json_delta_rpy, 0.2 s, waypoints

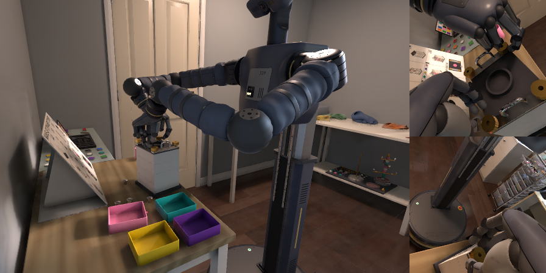R 428 -219 190, 0 0 -100, -82 57 0, 22, tips 14 28 124, 24 63 125, 6 66 125, -10 43 56, -22 42 51. L 496 -88 193, 1 -1 -100, -30 95 -1, 5, tips 8 -42 120, 23 -62 125, 6 -61 125, -10 -41 64, -21 -39 58. Base. Camera 649 680 437, -41 -87 -26, -91 42 3

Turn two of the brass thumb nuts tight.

{"right": {"position": {"x": -0.9, "y": -0.1, "z": 0.2}, "rotation": {"roll": -0.1, "pitch": 0.1, "yaw": -0.1}, "grip": 0.34, "thumb": {"thumb_x": 1.0, "thumb_y": -5.1, "thumb_z": 0.5}, "index": {"index_x": -1.0, "index_y": 7.4, "index_z": -0.1}, "middle": {"middle_x": 0.0, "middle_y": 3.4, "middle_z": 0.1}, "ring": {"ring_x": 0.1, "ring_y": -2.5, "ring_z": 6.6}, "little": {"little_x": 0.7, "little_y": -2.4, "little_z": 6.1}}, "left": {"position": {"x": -2.0, "y": 1.2, "z": -2.8}, "rotation": {"roll": 0.3, "pitch": 0.3, "yaw": 0.2}, "grip": 0.26, "thumb": {"thumb_x": 12.9, "thumb_y": 20.2, "thumb_z": 5.7}, "index": {"index_x": 0.1, "index_y": -1.0, "index_z": 0.1}, "middle": {"middle_x": 0.1, "middle_y": -0.7, "middle_z": 0.1}, "ring": {"ring_x": -0.1, "ring_y": 0.7, "ring_z": 2.0}, "little": {"little_x": 0.7, "little_y": 0.6, "little_z": 1.4}}, "base": {"forward": -0.3, "left": 0.0, "turn_left": 0.0}}
